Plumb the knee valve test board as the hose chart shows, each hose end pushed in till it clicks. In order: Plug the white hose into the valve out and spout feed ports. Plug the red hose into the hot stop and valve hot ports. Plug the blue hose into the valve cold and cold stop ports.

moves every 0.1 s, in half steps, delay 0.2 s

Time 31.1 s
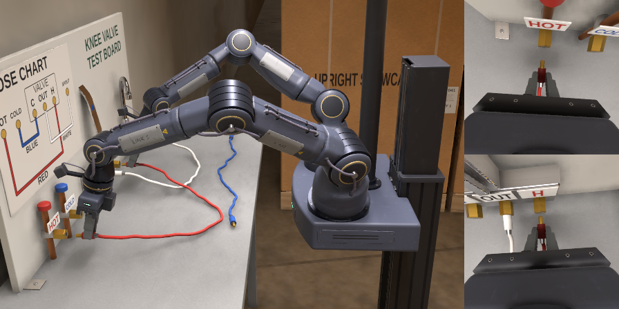C522 R412657624456590504509500600015e504572652 L408657517473596502509500600015e497574501

hold
hold
hold
R488498503
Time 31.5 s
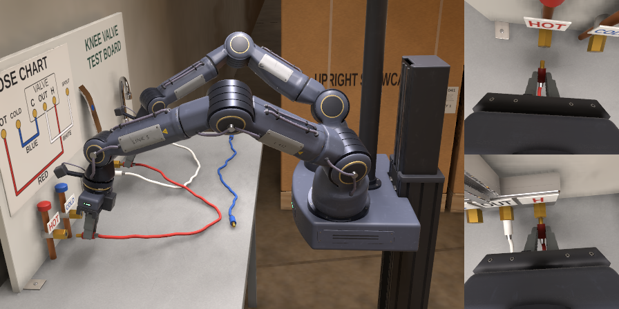C522 R410657624456590504509500600015e502573652 L408657517473596502509500600015e497574501

R476498504
R467498505
R467498505
R469496505
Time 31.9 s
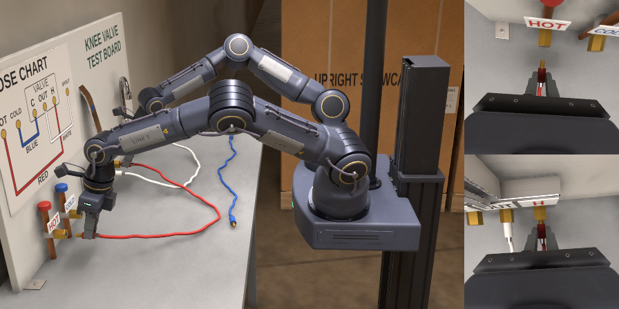C522 R408657625457590504509500600015e500576651 L408657517472596502509500600015e497574501

R480498504
R492498503
R506498501
R508498501
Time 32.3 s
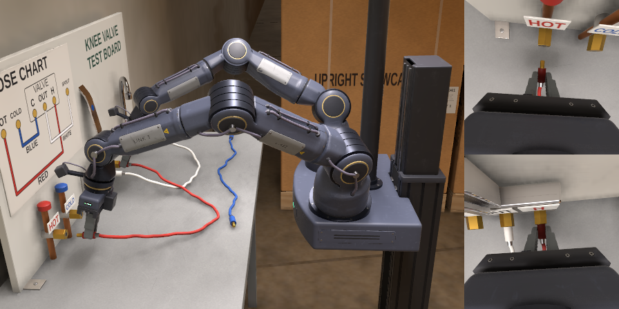C522 R407657625458591504509500600015e500577650 L408657517472596502509500600015e497575501

hold
hold
hold
L484498502
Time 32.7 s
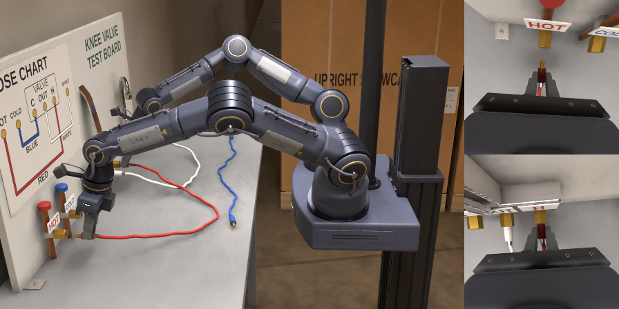C522 R407657625455589504509500600015e501575651 L407657517473596502509500600015e497574501

L464498503502500500500
L466500503
L480498502
L490496503
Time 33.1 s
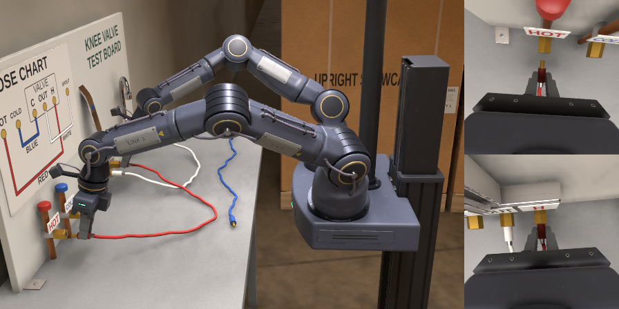C522 R407657625455589504509500600015e501575651 L402657517473596503509499600015e493579503

L490496503
L490496503
hold
L490496503
